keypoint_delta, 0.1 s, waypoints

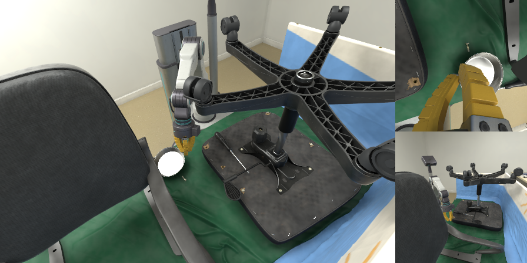R -109 669 496, -5 96 -28, -80 -21 -57, 4. Camera 1549, -6 74 67, 100 9 0

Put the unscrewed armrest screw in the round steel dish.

R434531521490497493494499503
